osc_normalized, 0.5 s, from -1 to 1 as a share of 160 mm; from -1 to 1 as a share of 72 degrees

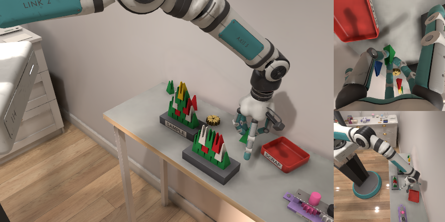R 738 138 69, -3 14 -99, -71 69 12, 14, tips 0 -15 146, 105 -34 136, 9 13 146, -8 12 146, -106 -35 135. Base. Camera 352 -503 652, 16 80 -58, 98 -20 -2

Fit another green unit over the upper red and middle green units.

[-0.035, -0.314, 0.541, -0.016, -0.053, -0.473, 1.00, 0.000, 0.000, 0.000, -0.008, 0.002, 0.005, 0.000, 0.000, 0.000, -0.010, 0.000, 0.007, 0.010, 0.001, 0.003, 0.000, 0.000, 0.000]
